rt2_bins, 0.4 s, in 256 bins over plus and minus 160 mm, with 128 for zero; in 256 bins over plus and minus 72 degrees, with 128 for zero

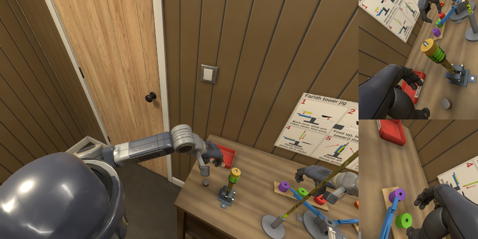R 667 -169 89, 14 -10 -98, 60 80 0, 45, tips 15 17 124, 23 77 125, 6 77 125, -10 40 66, -22 39 60. L 473 180 152, 8 7 -99, -85 53 -3, 46, tips 15 -16 124, 24 -77 125, 7 -77 125, -10 -40 66, -21 -39 60. Base. Camera 103 52 692, 62 47 -63, 60 -80 0

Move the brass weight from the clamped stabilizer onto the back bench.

0 128 128 128 128 128 128 136 128 128 128 128 128 128 128 128 128 128 128 128 128 128 128 125 120 191 135 123 103 133 128 128 128 128 128 128 128 128 128 128 128 128 128 128 128 128 128 128
